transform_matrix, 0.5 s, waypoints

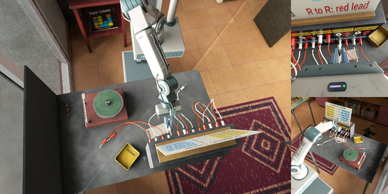R 691 -10 146, 57 8 -82, 12 -99 -1, 11. Camera 882 -194 1020, -37 9 -93, 12 99 5
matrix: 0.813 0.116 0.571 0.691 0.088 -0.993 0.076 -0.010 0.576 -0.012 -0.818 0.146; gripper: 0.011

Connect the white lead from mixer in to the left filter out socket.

matrix: 0.813 0.117 0.570 0.707 0.089 -0.993 0.077 -0.008 0.576 -0.012 -0.818 0.144; gripper: 0.000
